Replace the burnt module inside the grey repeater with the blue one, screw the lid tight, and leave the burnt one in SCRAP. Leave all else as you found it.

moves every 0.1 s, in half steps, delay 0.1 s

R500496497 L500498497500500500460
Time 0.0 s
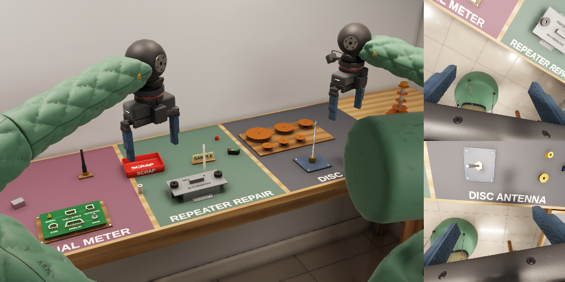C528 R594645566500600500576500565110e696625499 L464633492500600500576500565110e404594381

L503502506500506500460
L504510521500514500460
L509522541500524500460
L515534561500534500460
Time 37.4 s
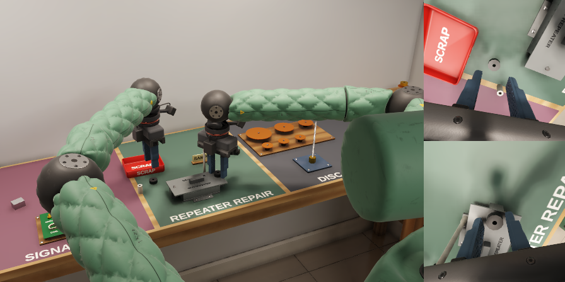C528 R501685548500600500571500430033e627625529 L453677551500600500553500415038e437613425

R500498497500612500500
R500496497500612500500e487500501
R500496497500612500500
R500494497501610499500
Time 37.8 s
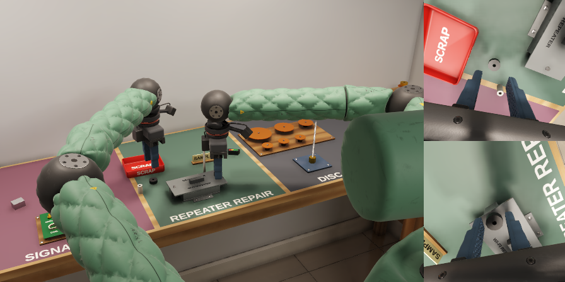C528 R501685548500600500496500400033e627624529 L453677551500600500553500415038e437613425

R500496497500612500500
R500498497500610500500e490500501
R500498497500612500500
R500496497501610499500
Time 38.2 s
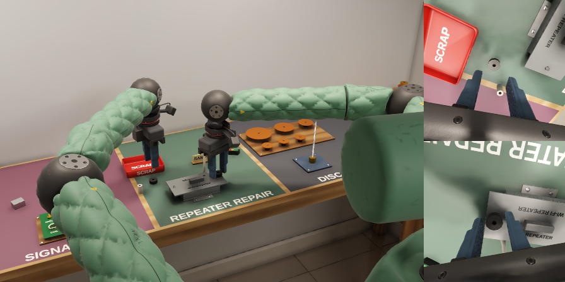C528 R501685548500600500423500437033e627624529 L453677551500600500553500415038e437613425

R500496497501610499500
R499494499500604500500
R500496497500566500500
R500496497500524500500
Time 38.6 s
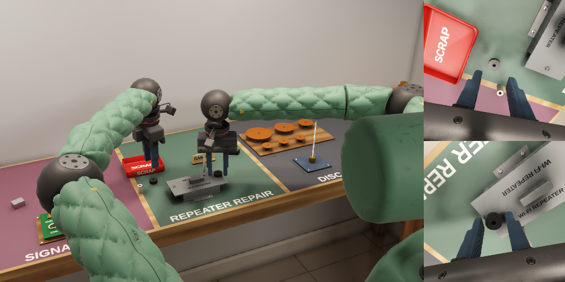C528 R501685548500600500400500508033e626624529 L453677551500600500553500415038e437613425

Re490500501
R500496497500500500467
R500496497
hold
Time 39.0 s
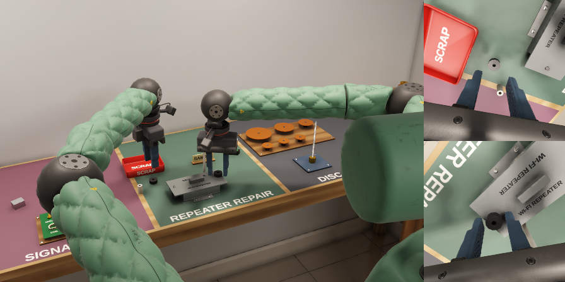C528 R501685548500600500401500512025e627623529 L453677551500600500553500415038e437613425

hold
R499496499501492501500
R499496499501454501500
R499496499500412500500
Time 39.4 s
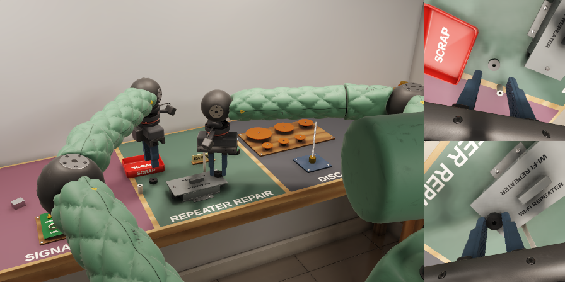C528 R501685548500600500400500506024e627623529 L453677551500600500553500415038e437613425

R499496499500392500500e486508503
R499496499500390500500
R499496499501388501500
R499496499501388501500
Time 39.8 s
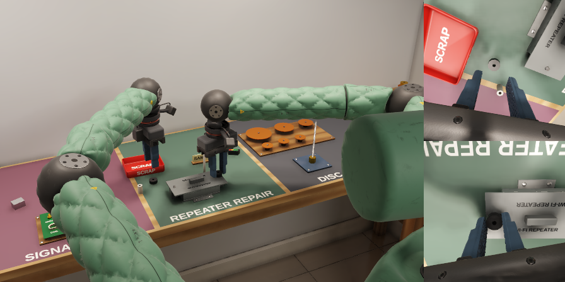C528 R501685548500600500426500433024e626624529 L453677551500600500553500415038e437613425

R499496499500388500500e490504501
R499496499500386500500
R497496497500388500500
R499496499500388500500
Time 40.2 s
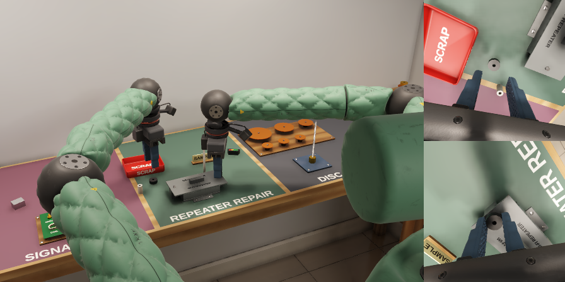C528 R501685548501600500500500400024e626624529 L453677551500600500553500415038e437614425

R499496499499388501500e486508503
R499496499499388501500
R499496499500388500500
R499496499500388500500
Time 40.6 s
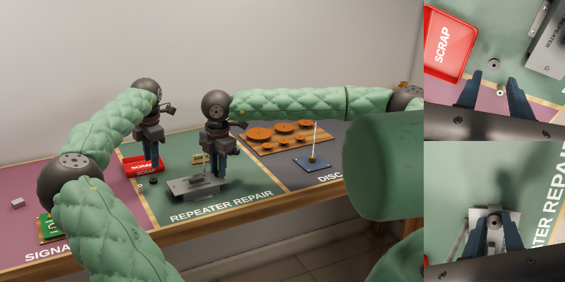C528 R501685548500600500574500432024e627625529 L453677551500600500553500415038e437613425

R497496497500388500500e490506501
R497496497500388500500
R497496497500386500500
R499496499500388500500e486510503
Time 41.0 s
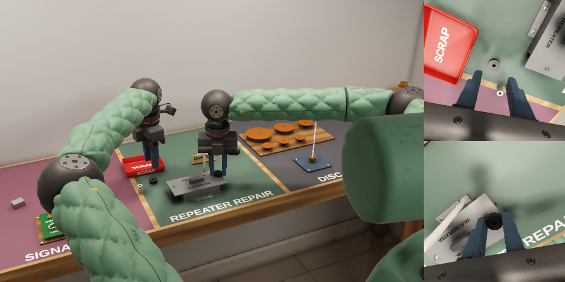C528 R501685548500600500600500509024e627625529 L453677551500600500553500415038e437614425

R499496499500386500500
R499496499500388500500
R499496499500388500500e490506501
R499496499500396500500
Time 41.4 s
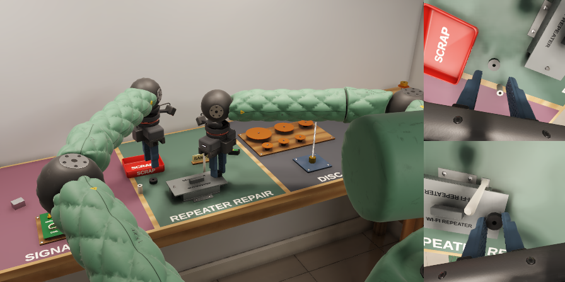C528 R501685548500600500560500580024e627626529 L453677551500600500553500415038e437613425

R499496499500434500500
R499496499500474500500
hold
hold
